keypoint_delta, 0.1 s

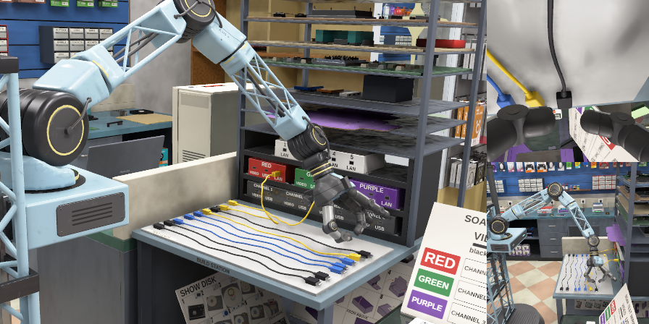R 307 525 1442, 46 84 -29, 69 -13 71, 22, tips 0 -24 158, 30 124 157, 0 22 160, -30 123 158. Base. Camera 579, 1 23 97, 100 -3 0

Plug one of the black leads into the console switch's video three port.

R489509498506500503506499515t500500500i500500500m500500500r500502499 B500500500
